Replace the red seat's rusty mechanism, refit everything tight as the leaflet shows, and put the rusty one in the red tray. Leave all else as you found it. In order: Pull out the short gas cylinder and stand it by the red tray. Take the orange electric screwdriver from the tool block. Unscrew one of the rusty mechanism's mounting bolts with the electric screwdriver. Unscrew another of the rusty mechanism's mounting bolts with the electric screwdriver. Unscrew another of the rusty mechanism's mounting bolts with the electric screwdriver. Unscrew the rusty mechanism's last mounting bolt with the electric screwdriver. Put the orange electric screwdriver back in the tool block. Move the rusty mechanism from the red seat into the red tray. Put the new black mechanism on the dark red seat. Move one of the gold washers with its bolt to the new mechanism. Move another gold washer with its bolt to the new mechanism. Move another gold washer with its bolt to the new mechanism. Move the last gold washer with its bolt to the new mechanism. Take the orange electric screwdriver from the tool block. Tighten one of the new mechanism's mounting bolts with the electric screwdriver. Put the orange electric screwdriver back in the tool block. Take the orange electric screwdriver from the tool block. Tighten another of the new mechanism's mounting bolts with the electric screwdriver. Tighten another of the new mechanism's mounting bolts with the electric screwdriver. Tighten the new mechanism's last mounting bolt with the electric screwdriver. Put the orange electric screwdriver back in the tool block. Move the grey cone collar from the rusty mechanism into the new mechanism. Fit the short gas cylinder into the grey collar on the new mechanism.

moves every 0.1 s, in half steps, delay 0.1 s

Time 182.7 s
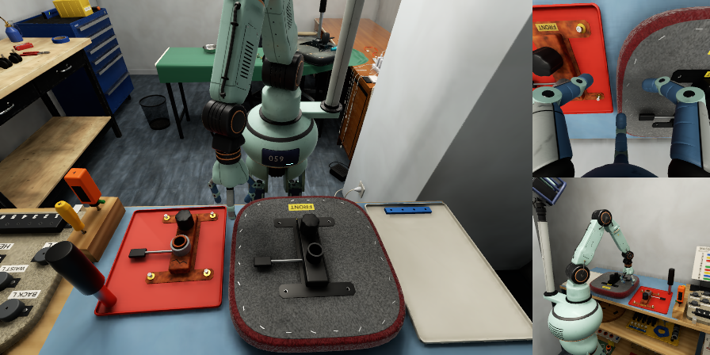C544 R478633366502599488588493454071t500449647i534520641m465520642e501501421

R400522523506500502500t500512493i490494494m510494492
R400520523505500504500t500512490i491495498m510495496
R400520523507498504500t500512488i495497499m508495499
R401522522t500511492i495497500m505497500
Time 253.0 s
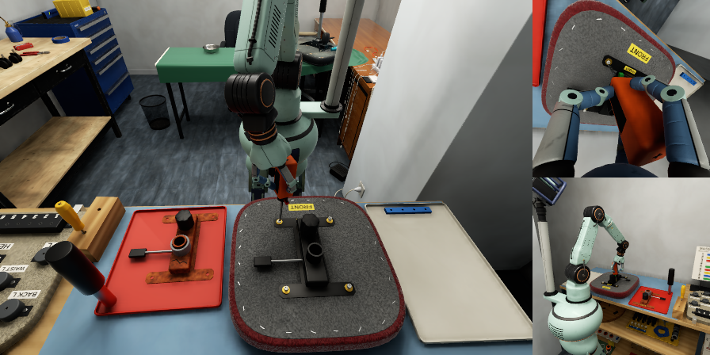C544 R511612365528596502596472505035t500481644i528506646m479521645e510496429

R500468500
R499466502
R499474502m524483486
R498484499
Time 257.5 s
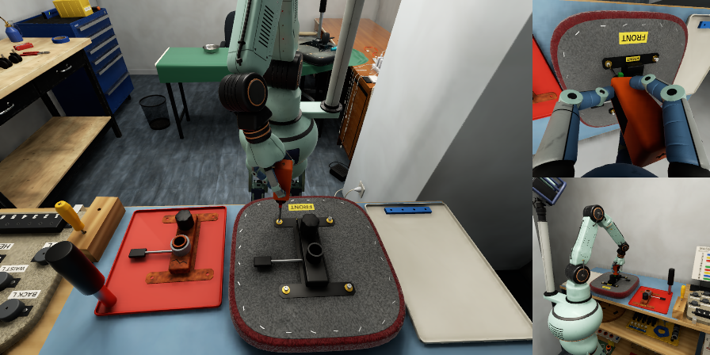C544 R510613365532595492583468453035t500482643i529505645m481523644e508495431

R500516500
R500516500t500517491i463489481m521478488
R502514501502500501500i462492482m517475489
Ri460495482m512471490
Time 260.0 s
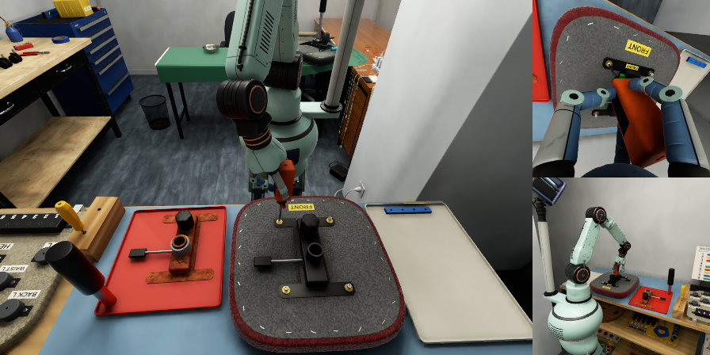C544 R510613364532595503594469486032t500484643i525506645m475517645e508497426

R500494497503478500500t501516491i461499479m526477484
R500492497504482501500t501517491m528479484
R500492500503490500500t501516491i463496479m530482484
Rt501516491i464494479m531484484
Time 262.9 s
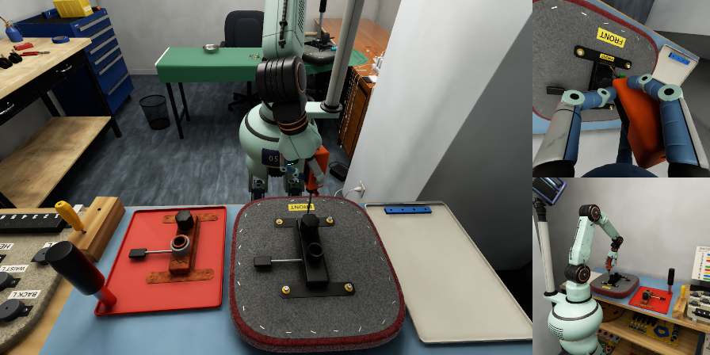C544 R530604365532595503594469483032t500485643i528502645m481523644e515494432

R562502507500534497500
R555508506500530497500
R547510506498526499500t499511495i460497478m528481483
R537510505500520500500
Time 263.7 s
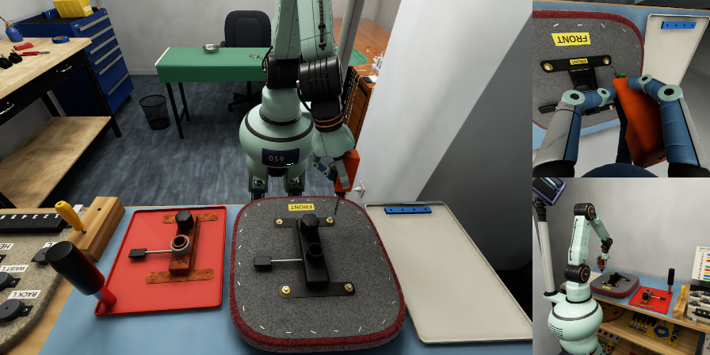C544 R548607366531595492583469453032t500484643i527502645m480522644e520492437

R500498500
R496496499500500500500t499511494m527483485
R469488503500508500500
R438482506500516500500t499511494m529484483
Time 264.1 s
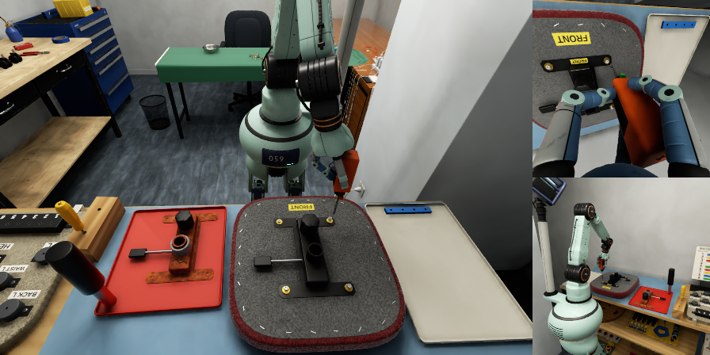C544 R546606366531595492582469453032t500484643i526503646m478520645e520491438

R413480508502522501500
R399484509502526501500
R393492510502526501500t499510494m530485483
R390500510502526501500
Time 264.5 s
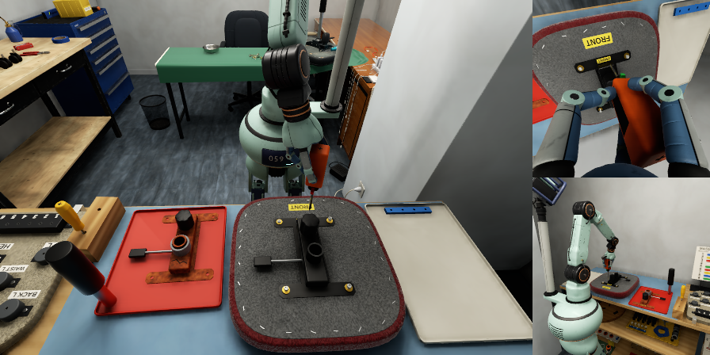C544 R527603368530595487573469439032t500484643i526504646m477520645e516490443

R390502510500528503500t499510495
R387500510500528503500t499510495
R390500510502528501500t499510495
R390500510502528501500t499510495m531486482
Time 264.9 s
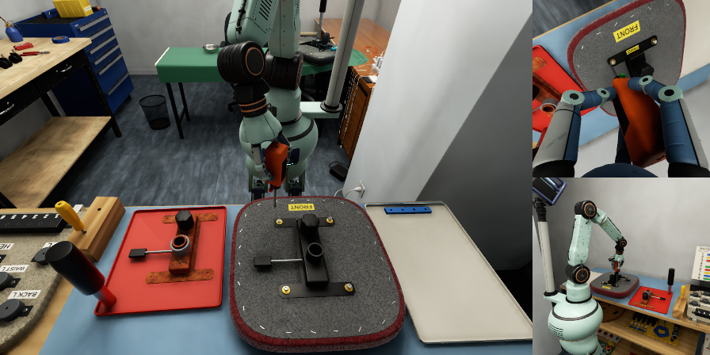C544 R503603370526595482559469425032t500484643i526504646m477520645e511489445

R390502510500528503500t499509495
R390502510500528503500t499509496m531486483
R389500509502528501500t499509496
R390502510502528501500t499509496
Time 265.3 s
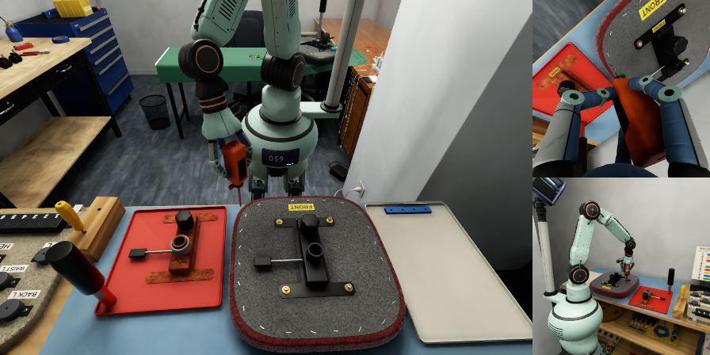C544 R479604372522595477542470414032t500484643i526504646m478521645e505490443

R389502509502528501500t499509495
R391500508500528503500t499509495
R389500509500528503500t499509496
R389500509502528501500t498508496
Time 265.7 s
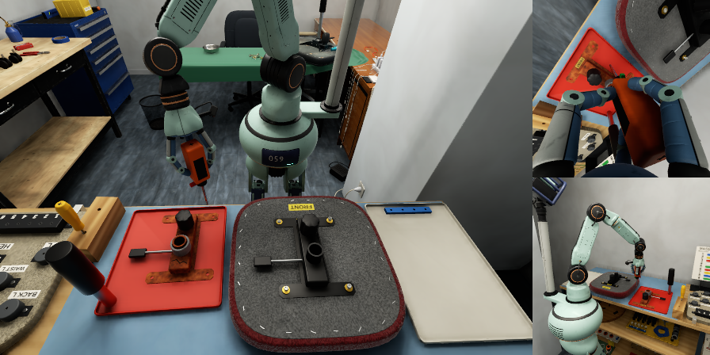C544 R455604374517595474523470407032t500485643i526504646m478521645e496493440

R389502509502530501500t498508496m531486483
R389502509500530503500t498508496
R389500509500528503500t498508496
R389500509502528501500t498508496
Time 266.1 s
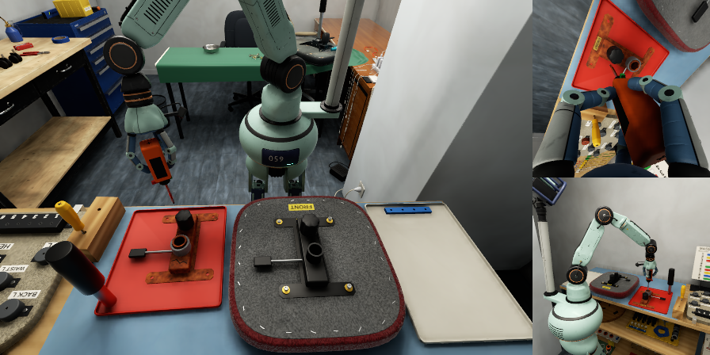C544 R430604376510595472503471404032t500484643i526504646m478521645e485498437

R391502508502528501500t498508496
R389502509500528503500t498508496i460497477
R391500508500528503500t498508496
R393500507499528502500t498508496m531486483
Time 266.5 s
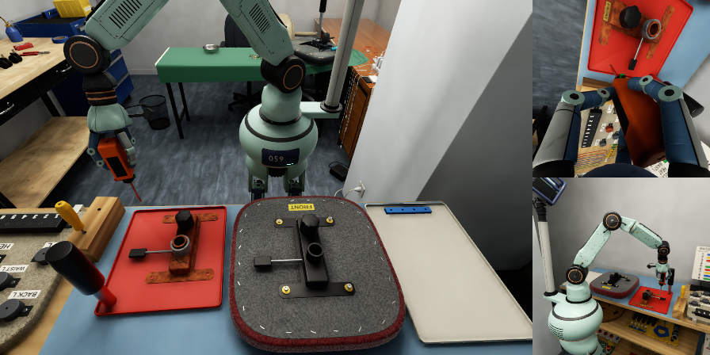C544 R406605378504596472483473405032t500484643i526504646m478521645e472505435

R398500506499526502500t498508496m530487483
R406500507500524503500t498507496
R422500506500520503500t498507496m531486482
R444500505499516502500t498507497m532486482
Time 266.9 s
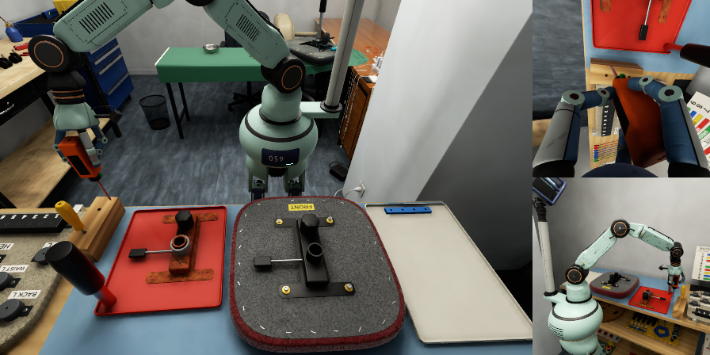C544 R384605380499596472466473410032t500485643i526504645m478521645e460514434

R459498502499512502500t498507497
R472498503499508502500t498507497
R484498500t498507497
Rt498507497
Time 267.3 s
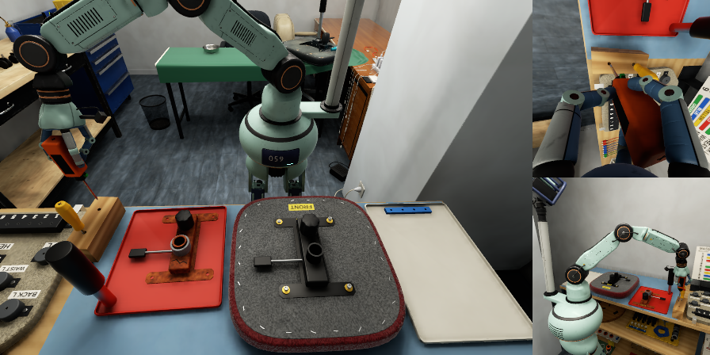C544 R376606381496596472459473413032t500484643i526504645m478522645e454520433

Rt498507497
Rt498507497
R502502501t498507497
R499520502499498504500t498507497
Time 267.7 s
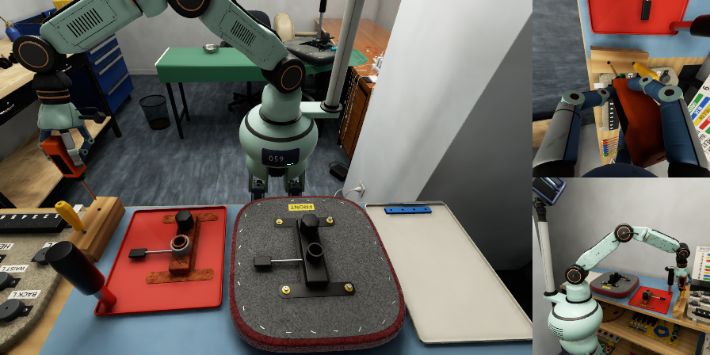C544 R376606381496596472459472413032t500484643i526504645m478522645e454520433

R497536500498496506500t498507497
R498536499t498507497i460497478
R500528500499498502500t498507497
R499526502t498506497
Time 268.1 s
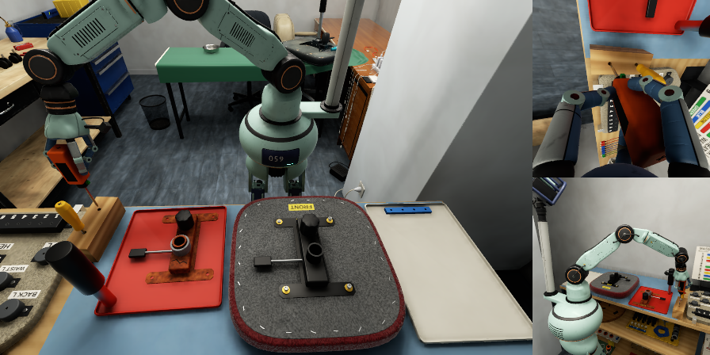C544 R375613380494595471462471413032t500484644i526504645m478522645e453521433

R500526503499500502500t498506497
R502532501t498506497
R500540500t498506497
R500548500t498506497m532487482
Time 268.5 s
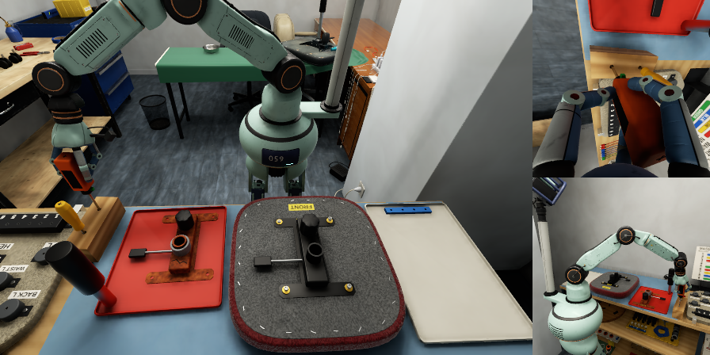C544 R375620381493595470462470413032t500484644i526504645m478522645e452523432

R502550501t498506496
R500540500t498506497m532486482
R500530500t498506497
R500514500t498506497
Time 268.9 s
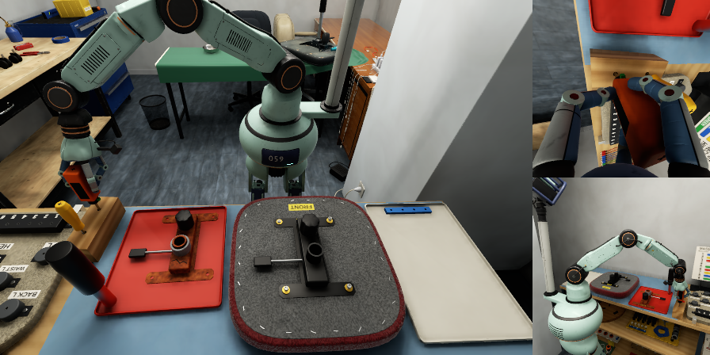C544 R375630380494595470462470413032t500485643i526504645m479522645e449528431

Rt498506497
R502498501t498506497i460498478
Rt498506497
R500500500t498505498i468495484m524488488
Rt499502499i489498496m509496497
Rt500499500i501501500m499501500
Rt500497500i502502500m497502500
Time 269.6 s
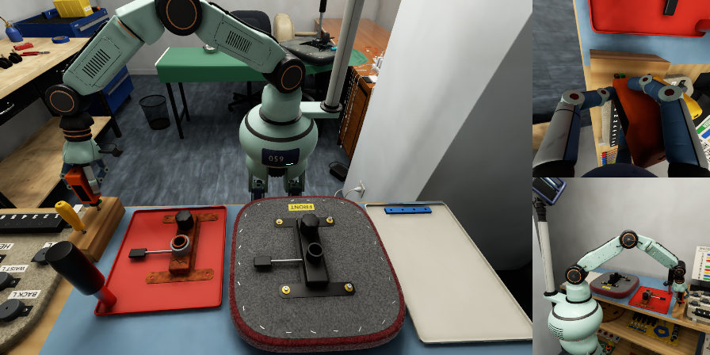C544 R375632380493595470462470413033t500484643i527503646m479522645e448529430

Rt500495500i503503500m496503500
Rt500476502i512512500m483505501
Rt500477503i510516501m482503501
Ri506513501m488499501
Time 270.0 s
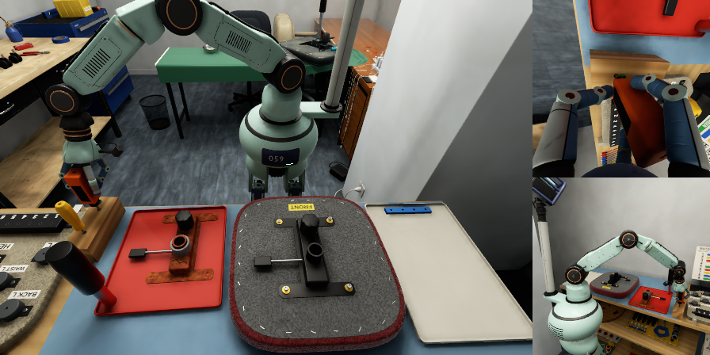C544 R375631380493595470462470413047t500476644i532507646m472525646e448529430

Rt500493501i501507500m498496500
Ri499503500m502496500
Rt500498500
R500498497502492501500
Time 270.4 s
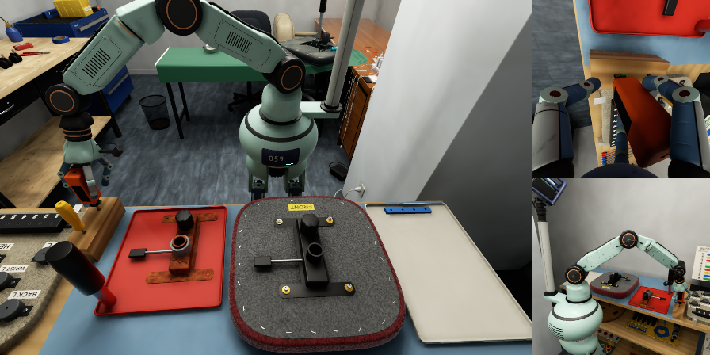C544 R375631381493595470462470413070t500458646i538520647m461523647e448529430

R498498493503482503500m501499500
R496498489503476503500
R497498487503474503500
R498498490502472504500
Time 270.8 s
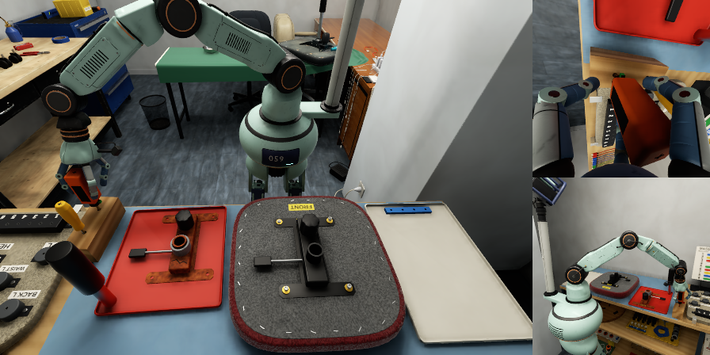C544 R375631379495595471472471409070t500457646i537521647m462522647e448530430

R499498494502472504500
R500500497503476503500
R498500496503480503500
R498500496500484503500
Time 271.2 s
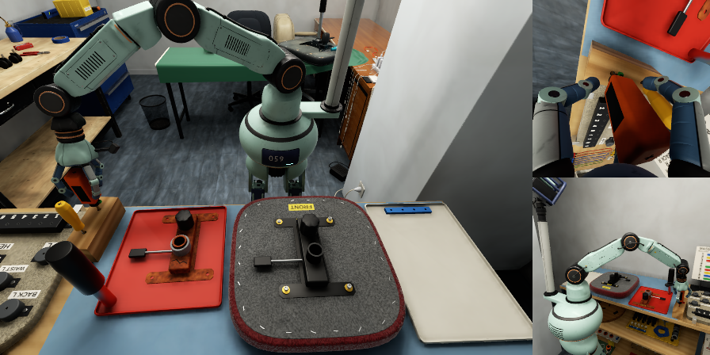C544 R375631378499596472492472404070t500457646i537521647m463522647e446533429

R500498497500488503500
R500500500502492501500
hold
hold
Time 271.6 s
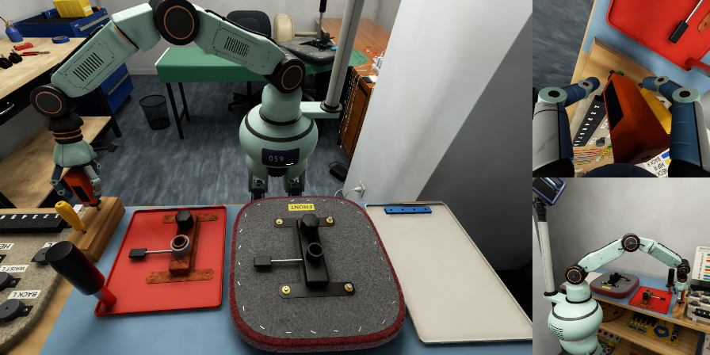C544 R375631377500596473502473404070t500457646i537521647m463522647e446534428

hold
R501500498t500505500i496498500m504497500
hold
Ri495498500m504497500
Rt500505500i495498500m504497500
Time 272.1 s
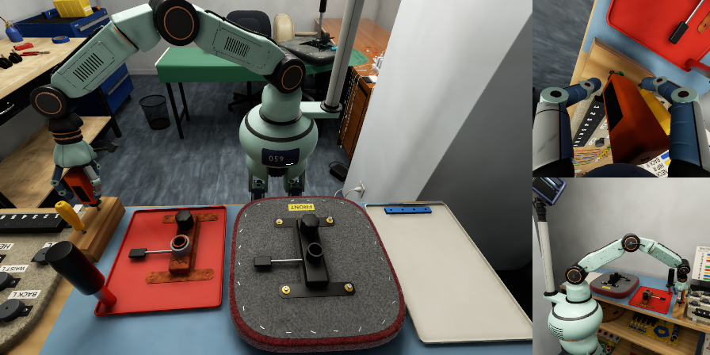C544 R375631377500596473502473404064t500460646i535520647m465520647e446534428

Ri496497500m504498500
Rt500505500i496497500m505498500
Rt500504500i496497500m505498500
Rt500504500i495498500m504497500
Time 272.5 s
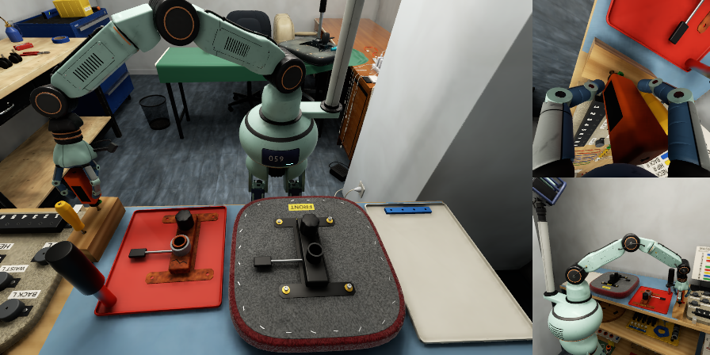C544 R375631377500596473502473404053t500465646i530517647m470518647e446534428

Rt500504500i495498500m504497500
Rt500504500i499500500m500500499
Rt500504501m500501500
Rt500504500
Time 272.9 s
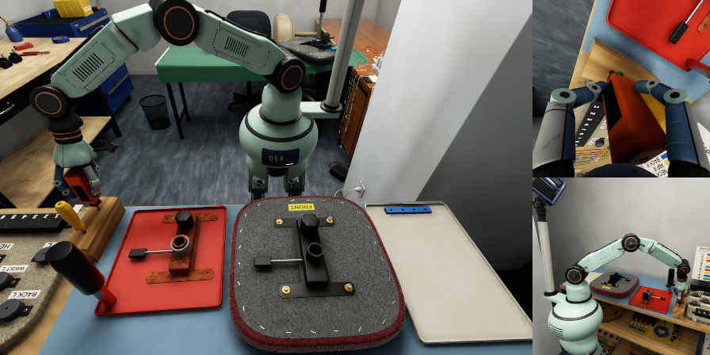C544 R375631377500596473502473404046t500470646i527515647m472516647e446534428

Rt500504498i491495497m509495497
Rt500514494i478487490m522487491
Rt500523489i468481482m532481483
Rt500525488i467482480m533482481
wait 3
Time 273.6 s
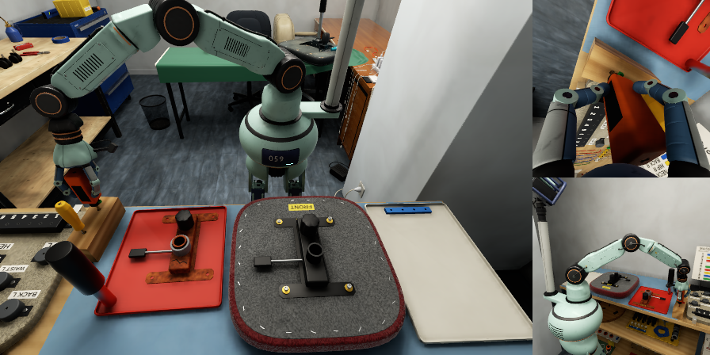C544 R375631377500596473502473404040t500474645i525513646m474514646e446534428

Ri467484481
R500498500
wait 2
R500474500
R500450500
R500434500
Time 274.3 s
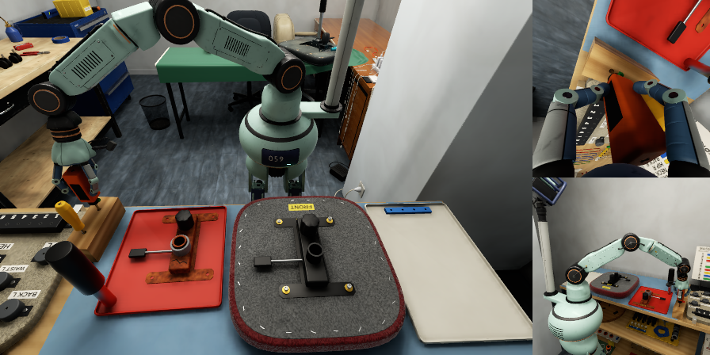C544 R375628377500596473502473404040t500474645i525513646m473514646e446533429

R503426500
R523426498498496499500m533484481
R549434497498492499500
R579454496500486500500
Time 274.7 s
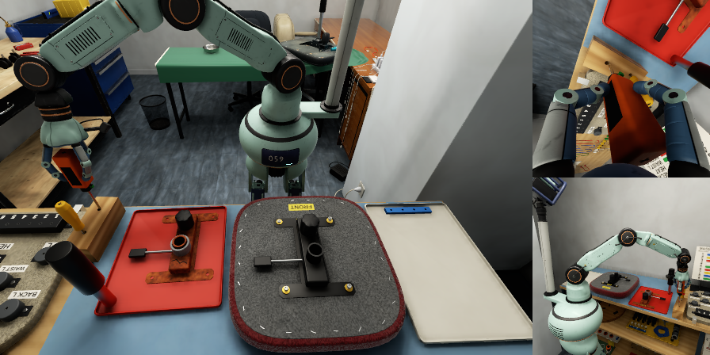C544 R378613377501596472504472404040t500474645i525513646m473514646e451526430

R600478495500482500500
R606492495501482498500
R609494494501482498500
R609494494501480498500
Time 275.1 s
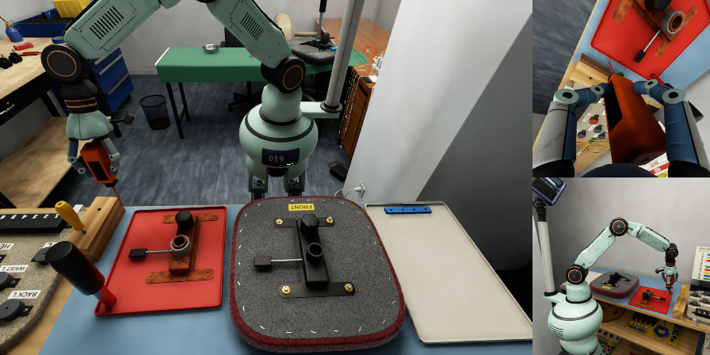C544 R399608376504596473516473405040t500474645i525513646m473514646e464512432

R608494496501480498500
R609494494501480498500
R609494494500480497500i467485480m534485481
R606492495500482497500
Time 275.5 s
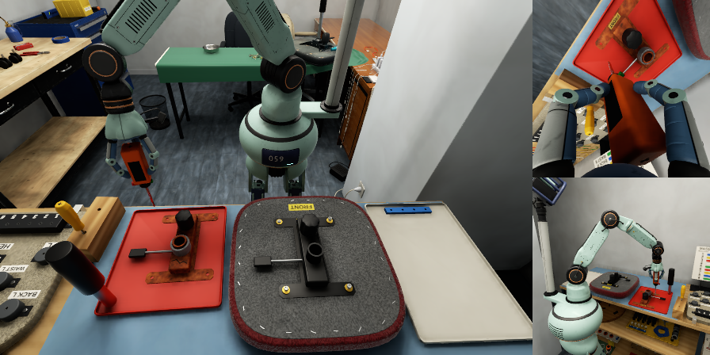C544 R424607374508596474530473409040t500474645i525513646m474514646e478503433

R606492495501482498500
R607494493501480498500
R607494493500480497500
R609494494500482497500
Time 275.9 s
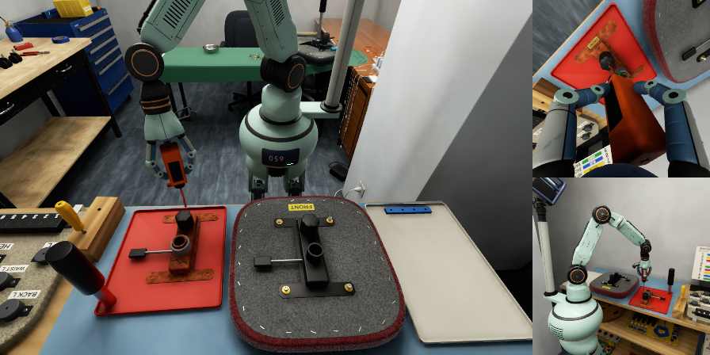C544 R447607373512596475542473414040t500475645i525514646m474514646e490496436

R607494493501482498500
R607494493500480500500
R609492494498480499500
R609492494500482497500
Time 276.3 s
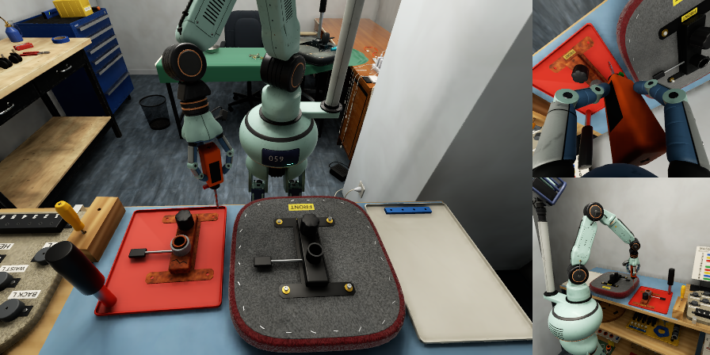C544 R471606371515596477554473420040t500475645i525514646m474514646e501492440

R609494494500482497500
R607494493501480498500
R609492492501480498500t500523489i466485481
R609492492500482497500
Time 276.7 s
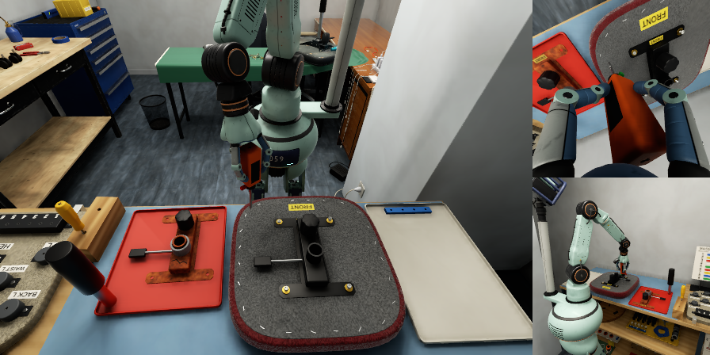C544 R495605370518596480565473429040t500475645i525514646m474514646e509490444

R606494492500482497500
R607494493500480497500
R610494493500480497500
R609494492500480497500
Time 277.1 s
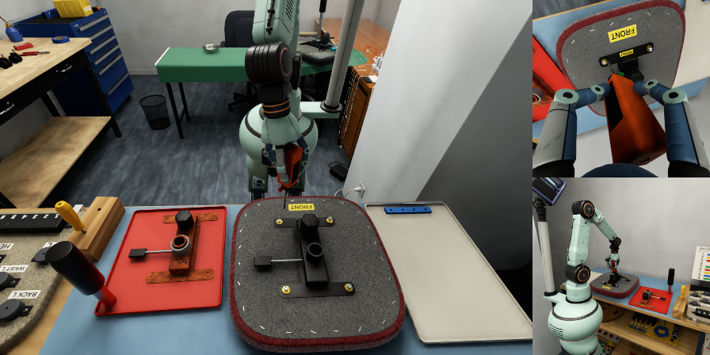C544 R519604368521596483574473438040t500475645i525514646m474514646e514489446

R606496492498482499500
R600502492500484497500
R587508492500484497500
R568510494500488497500t500522489i465486480m534485481
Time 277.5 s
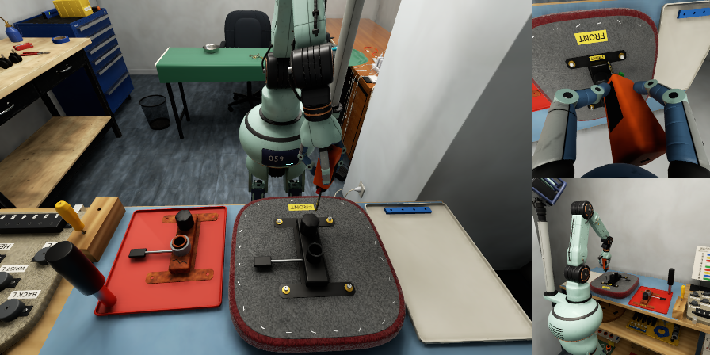C544 R541604367523596486581473449040t500475645i525514646m474514646e518489444

R548508496500492497500
R525502498
R508498499498498499500
hold
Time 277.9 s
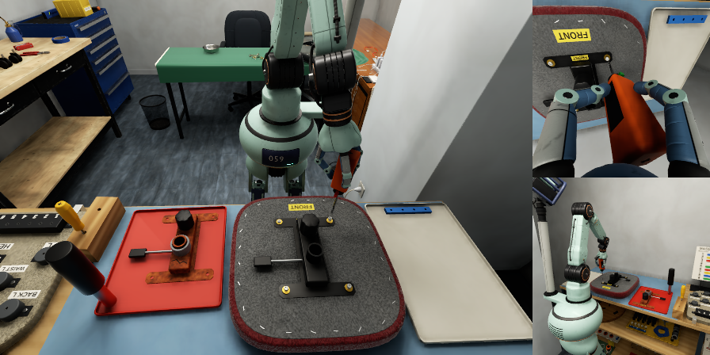C544 R550606367525596487584472453040t500475645i525514646m473515646e521490441

R498498499
hold
hold
R498500499
Rm535485480
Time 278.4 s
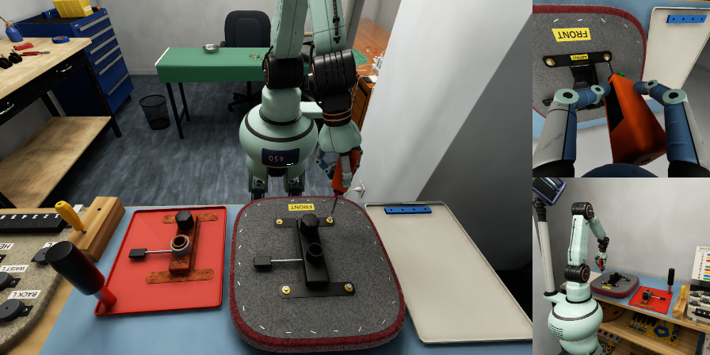C544 R550606366525596487584472453040t500475645i525514646m473515646e521490441

hold
hold
R499510504
R498520506
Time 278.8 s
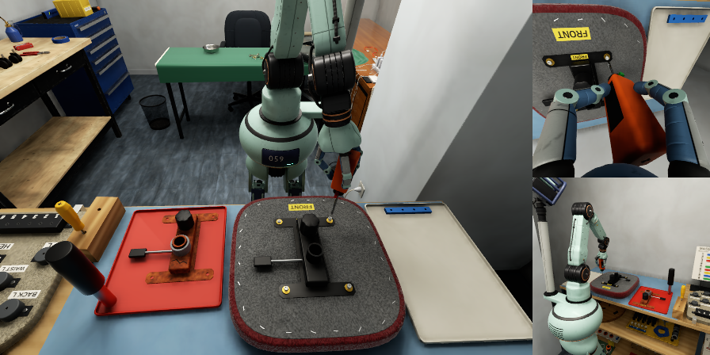C544 R550606366525596487584472453040t500475645i525514646m474515646e521491440

R497518503501500498500
R498510499
R500506497
R501506498
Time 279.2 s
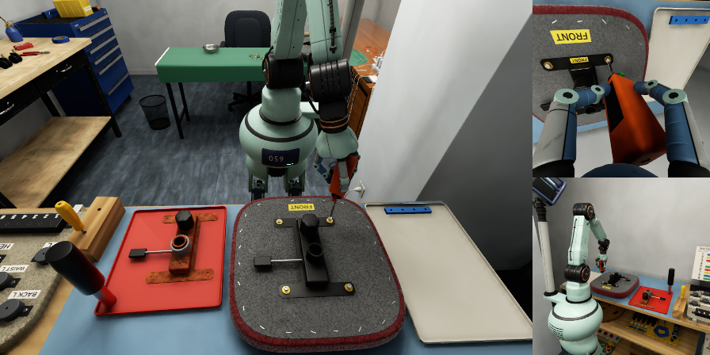C544 R549610366526596487584471453040t500475645i525514646m474515646e521491438

R501506498
R500506500
R500508500t500521490m536486480
R499510502
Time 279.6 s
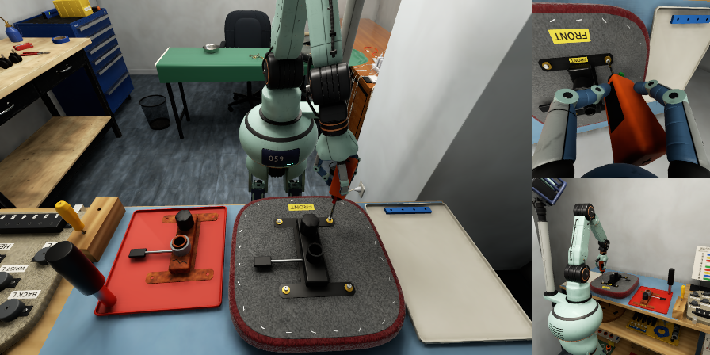C544 R549611366526596487584471453040t500475645i525515646m474515646e522492437

R499514502i466485481m535486481
R499518502
R502518501
Rt500519490i468479480m532479481
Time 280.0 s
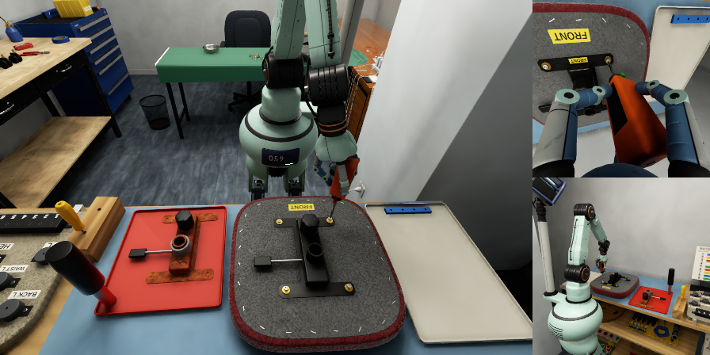C544 R549612366526596487583471453040t500478644i525517646m474518646e522492436

hold
R499516502
hold
hold
